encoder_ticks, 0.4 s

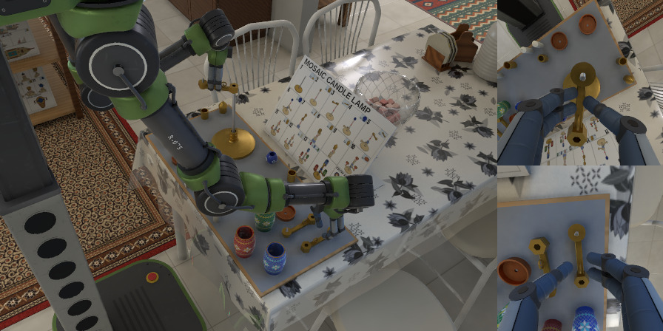R joints 20 17 64 37 -96 67, 531 -317 837, 0 0 -100, 3 -100 0, 18, tips 0 -18 146, 12 17 147, -12 17 146. L joints -14 3 114 -36 -101 -126, 477 185 1022, -8 0 -100, 60 80 -5, 6, tips 0 12 145, 12 -11 146, -12 -11 146. Torso joints 757. Base. Camera -96 -844 1892, 39 57 -72, 84 -54 3
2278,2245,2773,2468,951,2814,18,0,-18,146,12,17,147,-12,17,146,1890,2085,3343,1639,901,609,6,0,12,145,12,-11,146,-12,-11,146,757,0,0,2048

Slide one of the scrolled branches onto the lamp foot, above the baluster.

2278,2245,2773,2468,951,2814,18,0,-17,145,12,17,147,-12,17,146,1891,2078,3328,1642,920,622,0,0,-6,136,12,5,139,-12,8,137,758,0,0,2048
